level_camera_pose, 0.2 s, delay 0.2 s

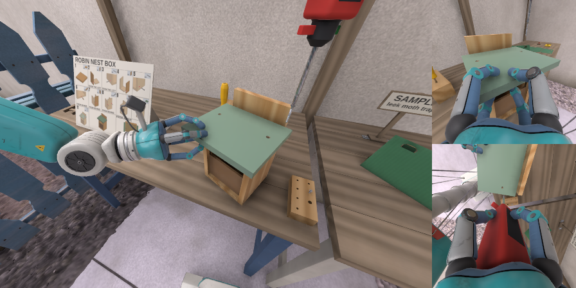R 131 -28 226, -2 100 0, 98 2 19, 34, tips 0 -25 122, 22 0 122, 0 23 122, -26 0 122. L -32 198 249, 97 1 26, 19 -70 -69, 18, tips 0 18 122, 19 0 122, 0 -13 122, -13 0 122. Base. Head 12 42. Camera 1244, 0 67 74, 100 0 0
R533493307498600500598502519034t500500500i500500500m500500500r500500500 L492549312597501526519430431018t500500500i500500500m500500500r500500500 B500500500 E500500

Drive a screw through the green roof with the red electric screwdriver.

R529496306498600500598502519019t501539469i453500447m503453450r549500452 L492549312597501526519430431002t500470479i455498437m501545445r542497440
